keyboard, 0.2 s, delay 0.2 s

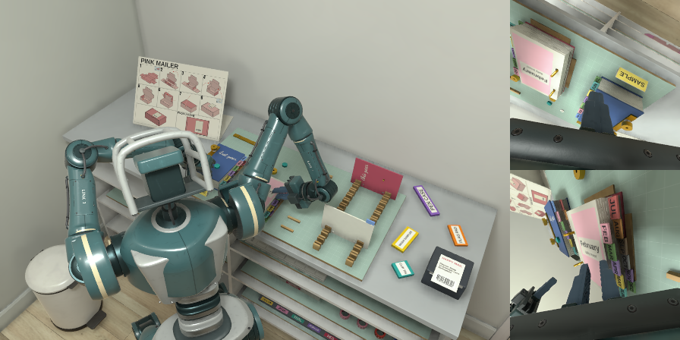R 89 1143 1077, -72 54 44, 46 84 -27, 16. L -159 1087 1109, 32 91 27, -90 20 38, 0. Base. Camera 1233, 0 69 72, 100 -1 0

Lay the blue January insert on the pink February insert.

R> d9 r20 s5 i1 q7 l5
